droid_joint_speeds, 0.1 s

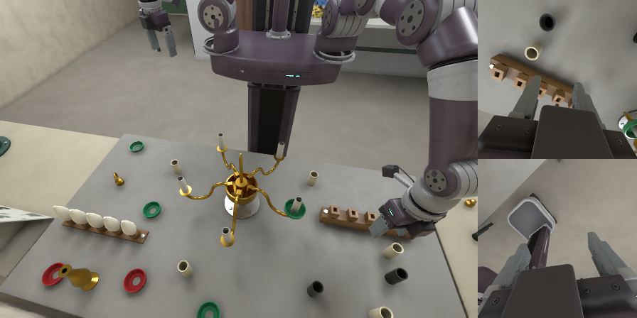R joints 88 -15 30 129 0 36 -61, 68 -406 325, 0 1 -100, -46 -89 -1, 94. L joints 18 58 19 59 0 45 -1, 541 344 140, -2 -1 -100, 29 -96 0, 52. Torso joints 824. Base. Camera 824 47 670, -63 -15 -76, -21 98 -3

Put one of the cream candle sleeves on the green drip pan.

[0.00, 0.00, 0.00, 0.00, 0.00, 0.00, -0.01, 0.00, 0.29, 0.70, -0.30, -0.65, 0.01, 0.23, 0.01, 0.48, 0.000, 0.000, 0.000, 0.00]
